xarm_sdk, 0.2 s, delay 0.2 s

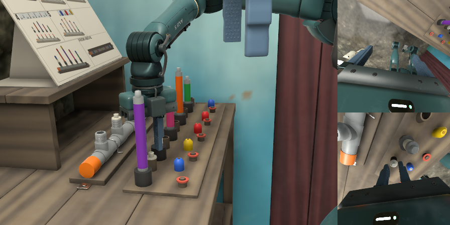R 487 -116 63, 0 0 -100, -87 -49 0, 26. L 368 224 321, 0 0 -100, 0 -100 0, 110. Base. Camera 453 629 365, -1 -96 -29, -100 2 -4
right.set_servo_cartesian([487.3, -115.6, 63.5, -179.9, 0.1, -60.5])
right.set_gripper_position(200)
left.set_servo_cartesian([367.5, 224.5, 321.3, 180.0, -0.1, 0.1])
left.set_gripper_position(850)
base.move(0.0, 0.0, 0.0)

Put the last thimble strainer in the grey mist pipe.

right.set_servo_cartesian([488.0, -116.0, 52.4, -180.0, 0.1, -60.5])
left.set_servo_cartesian([367.7, 224.4, 321.1, 180.0, -0.1, 0.1])
base.move(-0.2, -0.2, 0.0)
